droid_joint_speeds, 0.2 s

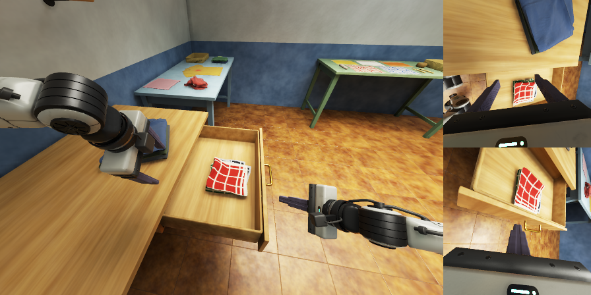R joints 75 79 -112 135 20 -36 1, 420 -223 796, 60 33 -72, 79 -14 60, 0. L joints 124 50 -113 130 83 -74 -11, 444 189 965, 43 0 -90, 90 0 43, 98. Torso joints 311. Base. Head 0 42. Camera 153 0 1287, 74 0 -67, 0 -100 0

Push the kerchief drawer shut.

[-0.43, -0.05, 0.01, -0.33, -0.77, 0.54, 0.49, 1.00, 0.31, 0.39, -0.06, 0.15, 0.24, -0.14, -0.33, 0.14, 0.002, 0.000, 0.000, 0.00, 0.00, 0.00]
